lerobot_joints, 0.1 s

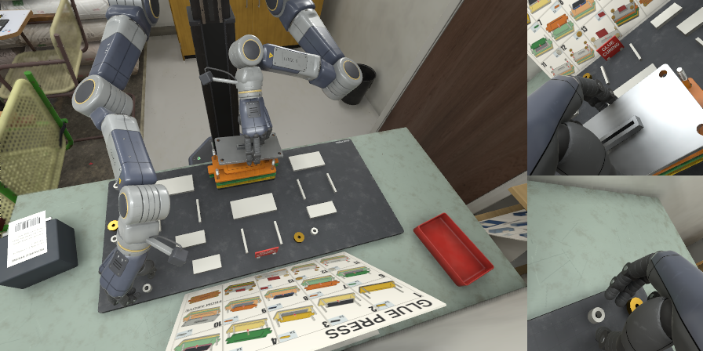R joints 15 75 -66 33 28 -74 70, 727 -292 53, 0 0 -100, 64 -77 0, 31, tips 15 24 124, 23 70 125, 6 70 126, -10 41 66, -21 39 60. L joints 19 66 -78 113 31 -102 76, 450 15 122, 5 -2 -100, -100 1 -5, 86, tips 15 5 124, 24 -96 125, 6 -97 125, -10 -43 56, -22 -42 51. Torso joints 544. Base. Camera 870 -79 654, -51 18 -84, 25 97 5
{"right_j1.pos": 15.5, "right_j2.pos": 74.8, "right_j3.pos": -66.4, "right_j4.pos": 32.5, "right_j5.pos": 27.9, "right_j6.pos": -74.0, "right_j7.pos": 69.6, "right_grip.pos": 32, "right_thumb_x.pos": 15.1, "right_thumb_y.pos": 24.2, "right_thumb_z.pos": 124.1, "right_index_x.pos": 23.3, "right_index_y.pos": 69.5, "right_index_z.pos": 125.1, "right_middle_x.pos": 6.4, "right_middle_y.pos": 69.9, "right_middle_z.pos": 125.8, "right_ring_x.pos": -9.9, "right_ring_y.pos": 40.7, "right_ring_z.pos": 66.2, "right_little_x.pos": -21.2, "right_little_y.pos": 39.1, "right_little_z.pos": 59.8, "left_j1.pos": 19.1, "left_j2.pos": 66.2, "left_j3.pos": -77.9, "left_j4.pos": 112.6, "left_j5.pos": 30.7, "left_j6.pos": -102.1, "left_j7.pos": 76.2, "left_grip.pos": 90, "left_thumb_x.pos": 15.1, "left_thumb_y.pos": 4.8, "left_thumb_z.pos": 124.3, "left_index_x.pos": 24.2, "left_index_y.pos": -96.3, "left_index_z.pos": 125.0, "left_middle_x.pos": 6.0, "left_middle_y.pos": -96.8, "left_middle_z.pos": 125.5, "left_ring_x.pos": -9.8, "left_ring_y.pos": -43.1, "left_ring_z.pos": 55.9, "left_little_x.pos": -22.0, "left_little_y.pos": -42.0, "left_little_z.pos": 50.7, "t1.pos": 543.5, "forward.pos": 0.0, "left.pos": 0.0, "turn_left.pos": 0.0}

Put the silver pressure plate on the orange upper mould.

{"right_j1.pos": 15.5, "right_j2.pos": 74.7, "right_j3.pos": -66.4, "right_j4.pos": 32.6, "right_j5.pos": 27.8, "right_j6.pos": -74.0, "right_j7.pos": 69.6, "right_grip.pos": 32, "right_thumb_x.pos": 15.2, "right_thumb_y.pos": 24.3, "right_thumb_z.pos": 124.0, "right_index_x.pos": 23.3, "right_index_y.pos": 69.4, "right_index_z.pos": 125.1, "right_middle_x.pos": 6.3, "right_middle_y.pos": 69.8, "right_middle_z.pos": 125.8, "right_ring_x.pos": -9.9, "right_ring_y.pos": 40.7, "right_ring_z.pos": 66.2, "right_little_x.pos": -20.6, "right_little_y.pos": 38.9, "right_little_z.pos": 59.5, "left_j1.pos": 17.8, "left_j2.pos": 66.8, "left_j3.pos": -77.8, "left_j4.pos": 111.6, "left_j5.pos": 30.9, "left_j6.pos": -102.7, "left_j7.pos": 76.2, "left_grip.pos": 74, "left_thumb_x.pos": 16.0, "left_thumb_y.pos": -24.2, "left_thumb_z.pos": 125.4, "left_index_x.pos": 23.6, "left_index_y.pos": -80.4, "left_index_z.pos": 126.0, "left_middle_x.pos": 6.2, "left_middle_y.pos": -82.2, "left_middle_z.pos": 124.4, "left_ring_x.pos": -10.0, "left_ring_y.pos": -42.5, "left_ring_z.pos": 55.8, "left_little_x.pos": -21.4, "left_little_y.pos": -41.2, "left_little_z.pos": 51.3, "t1.pos": 543.6, "forward.pos": 0.0, "left.pos": 0.0, "turn_left.pos": 0.0}
